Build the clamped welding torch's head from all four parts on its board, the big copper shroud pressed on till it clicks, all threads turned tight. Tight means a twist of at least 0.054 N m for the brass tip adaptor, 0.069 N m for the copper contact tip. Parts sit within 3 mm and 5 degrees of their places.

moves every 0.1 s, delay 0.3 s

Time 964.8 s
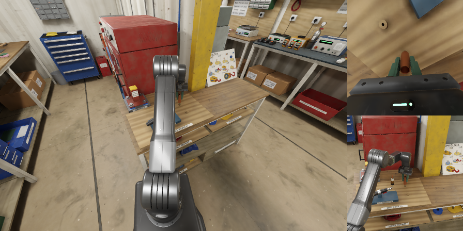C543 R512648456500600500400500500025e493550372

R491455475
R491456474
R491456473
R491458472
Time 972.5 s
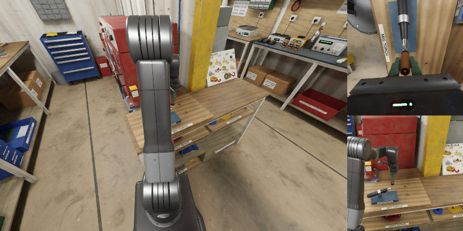C543 R499620416500600500449500586025e487519334

hold
hold
R500494499500500500514
R500483498
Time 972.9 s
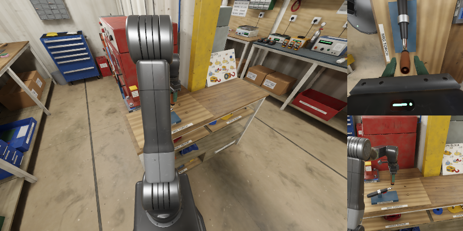C543 R499619416500600500449500586046e487518334

R500470498
R500459498
R499459489
R498468474
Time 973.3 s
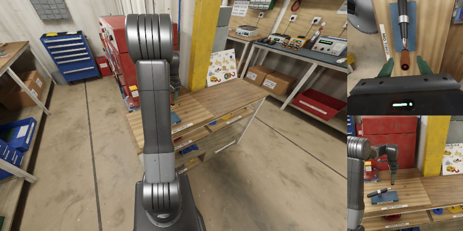C543 R499615416500600500449500586060e487518333

R497480461
R497491456
R498498461
R498503471500500499500
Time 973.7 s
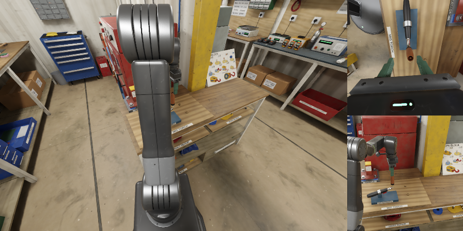C543 R498600409500600500449500586060e488514323

R499503482
R499502492
hold
R500500500
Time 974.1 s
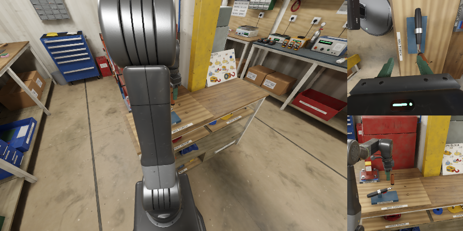C543 R497599394500600500449500586060e488509309

hold
hold
hold
R500500500
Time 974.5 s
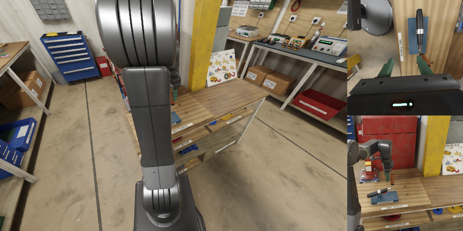C543 R497599394500600500449500586060e488509307

hold
hold
hold
hold
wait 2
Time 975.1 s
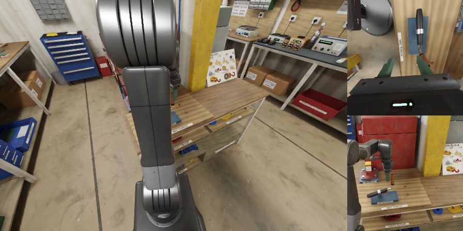C543 R497599394500600500449500586060e488509307

hold
hold
hold
hold
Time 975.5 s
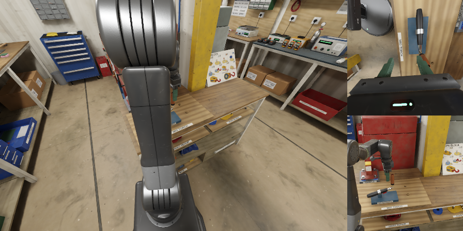C543 R497599394500600500449500586060e488509307

hold
hold
hold
hold
